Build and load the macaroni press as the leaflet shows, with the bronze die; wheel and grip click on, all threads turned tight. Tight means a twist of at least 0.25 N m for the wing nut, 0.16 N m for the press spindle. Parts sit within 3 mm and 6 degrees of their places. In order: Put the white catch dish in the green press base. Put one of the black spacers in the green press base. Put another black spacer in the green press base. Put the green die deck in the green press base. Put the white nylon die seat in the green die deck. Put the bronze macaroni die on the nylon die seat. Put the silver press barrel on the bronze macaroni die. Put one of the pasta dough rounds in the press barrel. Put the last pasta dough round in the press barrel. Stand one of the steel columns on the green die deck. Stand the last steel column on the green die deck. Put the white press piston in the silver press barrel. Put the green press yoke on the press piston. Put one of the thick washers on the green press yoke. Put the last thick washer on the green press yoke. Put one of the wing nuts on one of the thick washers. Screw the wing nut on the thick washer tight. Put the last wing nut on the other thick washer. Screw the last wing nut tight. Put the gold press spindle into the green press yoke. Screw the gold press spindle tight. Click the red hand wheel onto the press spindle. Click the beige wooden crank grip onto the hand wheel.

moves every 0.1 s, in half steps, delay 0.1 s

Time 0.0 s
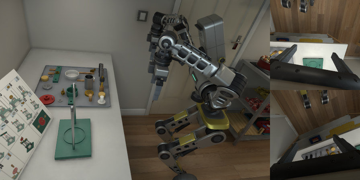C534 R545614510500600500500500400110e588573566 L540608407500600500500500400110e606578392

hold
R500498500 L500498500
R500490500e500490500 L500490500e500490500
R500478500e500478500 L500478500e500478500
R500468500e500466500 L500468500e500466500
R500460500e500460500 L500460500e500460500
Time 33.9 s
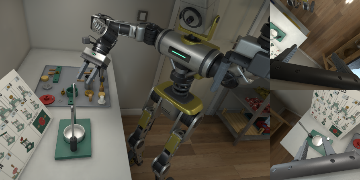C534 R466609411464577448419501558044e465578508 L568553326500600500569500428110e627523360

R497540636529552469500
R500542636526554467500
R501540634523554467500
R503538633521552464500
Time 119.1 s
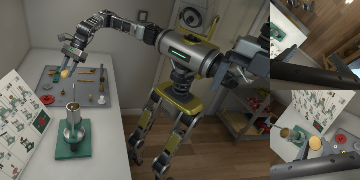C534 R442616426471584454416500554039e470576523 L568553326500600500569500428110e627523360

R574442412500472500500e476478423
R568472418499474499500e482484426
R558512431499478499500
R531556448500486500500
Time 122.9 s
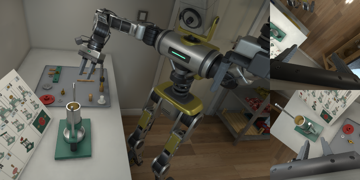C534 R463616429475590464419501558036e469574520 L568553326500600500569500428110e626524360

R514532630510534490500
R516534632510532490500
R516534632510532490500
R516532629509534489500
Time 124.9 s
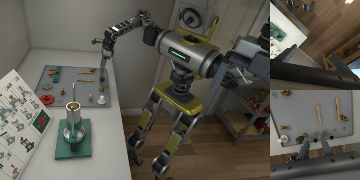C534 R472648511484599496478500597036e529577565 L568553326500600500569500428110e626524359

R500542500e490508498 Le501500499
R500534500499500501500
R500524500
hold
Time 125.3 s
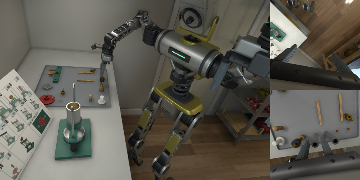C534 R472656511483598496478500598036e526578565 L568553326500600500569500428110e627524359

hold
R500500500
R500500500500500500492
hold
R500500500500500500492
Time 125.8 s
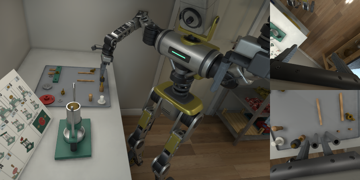C534 R472657511483598496478500598027e526578565 L568553326500600500569500428110e627524359

hold
R500500500500500500492
hold
hold
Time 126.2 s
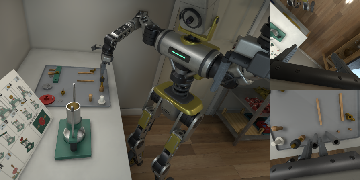C534 R472656511483598496478500598020e526578565 L568553326500600500569500428110e627524359

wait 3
R500482500
R500464500
R500450500
R500440500e517498503
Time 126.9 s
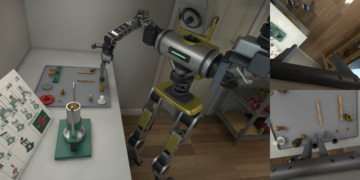C534 R472653511483598496478501598020e527578565 L568553326500600500569500428110e627524359

R500420500e518500502
R499400496e511500503
R498392474500494500500e482498498 Le500500500
R497398448500486500500e445502495
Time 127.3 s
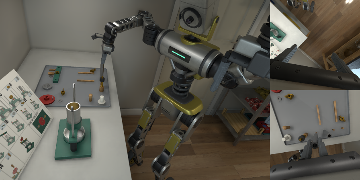C534 R472636511483598496478500598020e531577565 L568553326500600500569500428110e627524359

R493420415501476501500
R491444392501468501500
R491458378500466500500
R491462375499466499500
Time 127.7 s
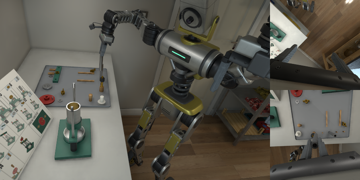C534 R471619494484598494462499593020e512576561 L568553326500600500569500428110e627524359

R493464377499466499500
R493464377500466500500
R493462377499466501500
R493460374499466501500
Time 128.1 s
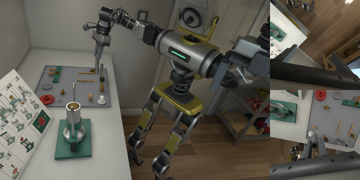C534 R469611468487599490441500580020e484575543 L568553326500600500569500428110e627524359

R494460375499466501500e429482380
R493462377500466500500e443482377
R493462377499466501500e459478379
R494462375499466501500
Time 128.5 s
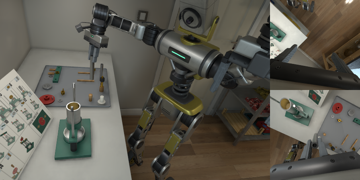C534 R467603442489599487423500563020e467572517 L568553326500600500569500428110e627524359

R493460377499466501500
R494462378500466500500
R493462377499466501500
R493462377499466501500
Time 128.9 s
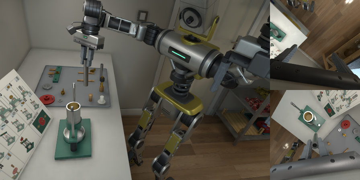C534 R466595415493599485409500542020e463568490 L568553326500600500569500428110e627524359

R491460378497466500500
R493462380497466500500
R492466388499468501500
R492476402499472501500
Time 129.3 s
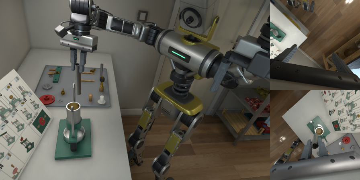C534 R465587389498599483402501518020e469562465 L568553326500600500569500428110e627524359

R493498438497482503500
R495520472497492503500
R494520494499498501500
hold
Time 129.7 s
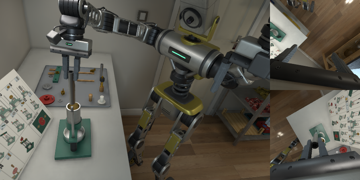C534 R464586375499598483400500504020e477559450 L569553326500600500569500428110e627524359

hold
hold
R500504500
R501510501
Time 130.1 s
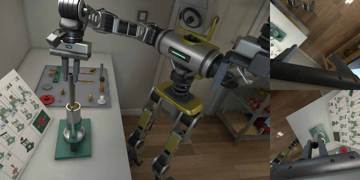C534 R464587375499598483400500504020e477560451 L568553326500600500569500428110e627524359

R501514501
R500512500
R500512500
R501512501
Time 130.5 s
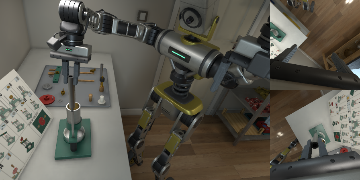C534 R464590375499598483400500504020e476561451 L568553326500600500569500428110e627524359

hold
hold
R500498500
hold
R500502500
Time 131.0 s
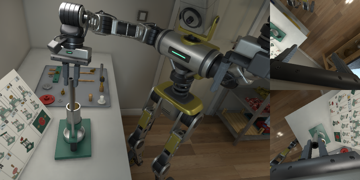C534 R464592375499598483400500504020e476562452 L568553326500600500569500428110e627524359

R500516500
R500532500
R500546500
R500552500
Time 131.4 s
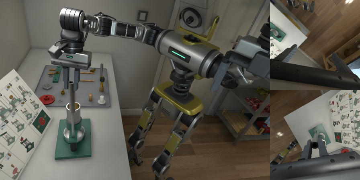C534 R464596375499598482400500504020e475564452 L568553326500600500569500428110e627524359

R499576501
R497596500
R499570499
R501550501
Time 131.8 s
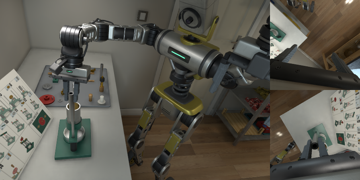C534 R464609375500599483400501504020e473571454 L568553325500600500569500428110e627524359

R501554501
R500558500
R500556500
R500552500
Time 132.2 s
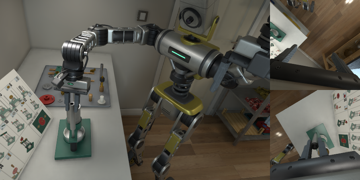C534 R464621375499598483400500504020e472577456 L568553326500600500569500428110e627524359

R500544500
R500534500
R501522501
R501514501
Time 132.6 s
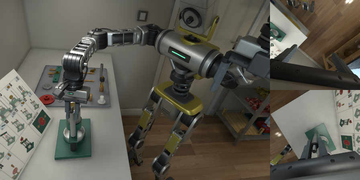C534 R464630375499598483400500504020e471582456 L568553326500600500569500428110e627524359

R500506500
R500502500
hold
hold
R500500500500500500510
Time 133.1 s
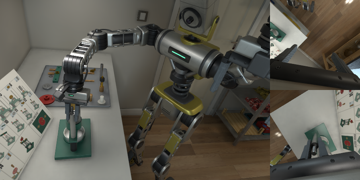C534 R464632375499598483400500504020e471583456 L568553326500600500569500428110e627524359

hold
hold
hold
R500490500
R500472500
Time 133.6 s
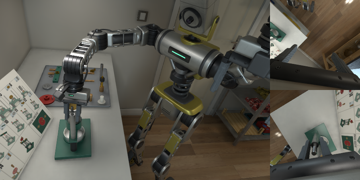C534 R464632375499598483400500504030e471582456 L568553326500600500569500428110e627524359

R501444501
R501416504
R498402524
R495404555503502500500
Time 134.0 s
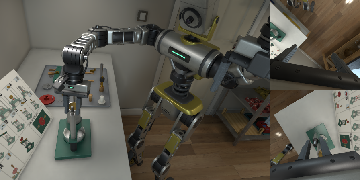C534 R464621375499598482400500504030e471577456 L568553326500600500569500428110e627524359

R492432588503504500500
R492474613504504499500
R492508627504504499506
R492524630506504497500
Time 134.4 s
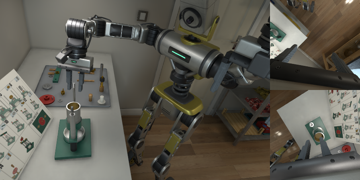C534 R463606392499599484400500506030e466572470 L568553326500600500569500428110e627524359

R493530629507504499500
R492532627507504499500
R492532627504504499500
R493532629504504499500
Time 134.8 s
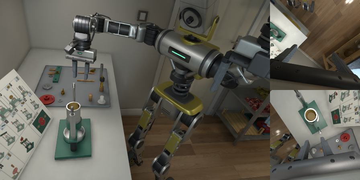C534 R461612419498599488400500509036e463576496 L568553326500600500569500428110e627524359

R493532629506504497500
R492530627506504497500
R492530627506504500500
R492530627506504500500
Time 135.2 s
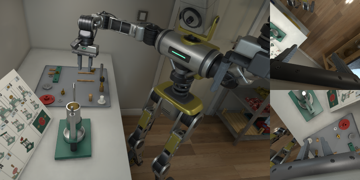C534 R459618446499600490401500512036e469578522 L568553326500600500569500428110e627524359

R493528626504504499500
R493528626504504499500
R496528626506504497500
R503530627507504499500e589486573
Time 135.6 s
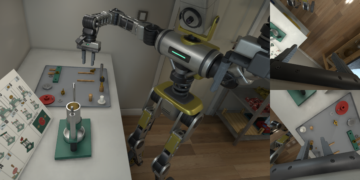C534 R458624473499600493401500515036e485576544 L568553326500600500569500428110e627524359

R513530626e596488563
R524528624503504500500e603488556
R536526621504504499500
R546526617504504499500
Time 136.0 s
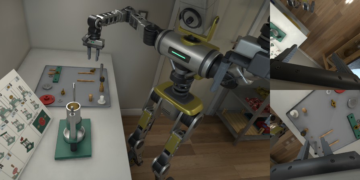C534 R460631500499600497402500517036e506572559 L568553326500600500569500428110e627524359

R545536601504504499500
R534550576504502499500e565494513
R520556547e534502506
R507550521e508504503
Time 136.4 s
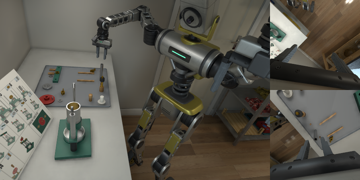C534 R469639522500600499402500520036e526569564 L569553326500600500569500428110e627524359

R501532504
R500514500
hold
R500500500
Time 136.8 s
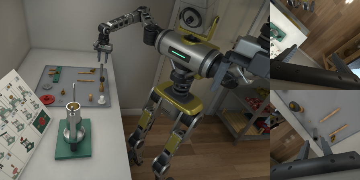C534 R470646524500600500402500520036e526570564 L568553326500600500569500428110e627524359

hold
R500508500501502501500
R497522500
R497534500
R499542501
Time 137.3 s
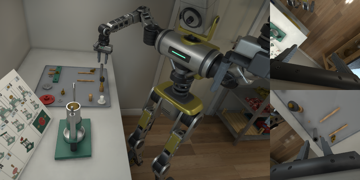C534 R470648524500600500402500520036e525570564 L568553326500600500569500428110e627524359

R500540500
R500530500
R500516500e499506501
R500506500e500508500
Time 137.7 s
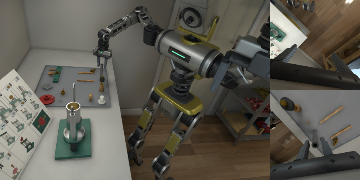C534 R470656525500600501402500520036e522570564 L568553326500600500569500428110e627524359

hold
hold
R500500500500500500492
hold
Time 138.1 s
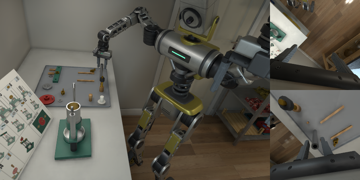C534 R470657525500600500402500520036e522571564 L568553326500600500569500428110e627524359

R500500500500500500492
hold
R500500500500500500492
hold
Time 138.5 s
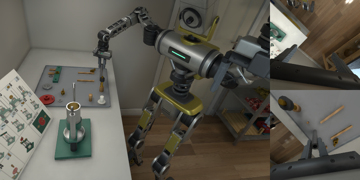C534 R470657525500600500402500521018e522571564 L568553326500600500569500428110e627524359

hold
hold
R500500500500500500492
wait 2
R500484500
R499466499
R499452496500498500500
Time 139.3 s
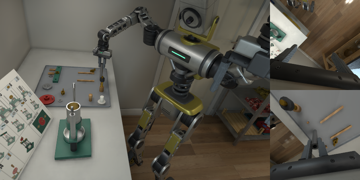C534 R470654524500600500402500521018e523570564 L568553326500600500569500428110e627524359

R496444490500496500500
R481444463500488500500e480504497
R466446433500478500500e445514489
R457446411500472500500e420514480
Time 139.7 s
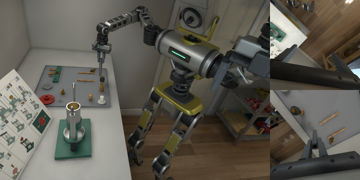C534 R467643519500600500401500514018e523570564 L569553326500600500569500428110e627524359

R458442402500468500500e406518468
R464438396500468500500
R473438393499466501500
R485440392497466500500
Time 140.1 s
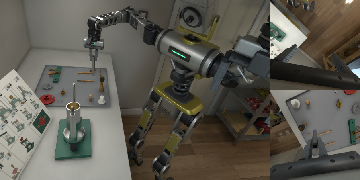C534 R459631498500600501400500491018e504573557 L568553326500600500569500428110e627524359

R492438391500466500500
R495438391500468500500
R497438390500468500500
R497438390499466501500
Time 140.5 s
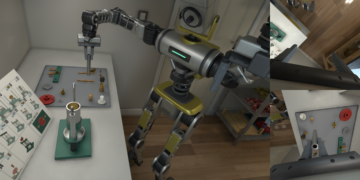C534 R457618475500600500406500467018e484575543 L568553326500600500569500428110e627524359

R497438390499466501500
R495438391500466500500
R497440390500466500500e453476387
R498440388499468499500e468450392
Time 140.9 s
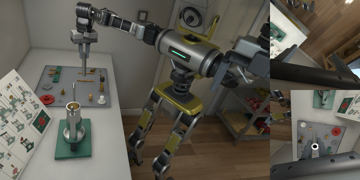C534 R456605451500600501417501444018e469574521 L568553326500600500569500428110e627524359

R498438391499468501500e484430399
R498436391499466501500e498416402
R497438392499466501500e508424398
R496446401499470501500e516434401
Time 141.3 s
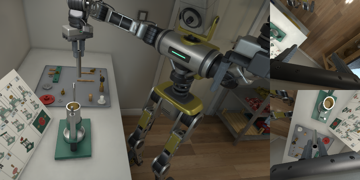C534 R456592428500600500433501426018e465561498 L568553326500600500569500428110e627524359

R498460414500474500500e522450416
R498488443499482501500
R499514473499492501500
R497520494
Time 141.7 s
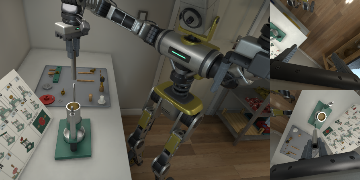C534 R456586412500600500446500416018e468550481 L569553326500600500569500428110e627524359

hold
hold
hold
R501504501
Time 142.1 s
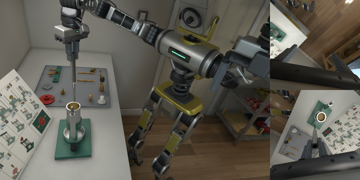C534 R455588412500600500446500416018e468552481 L568553326500600500569500428110e627524359

R501510501
R501512501
R501512501
R500512500
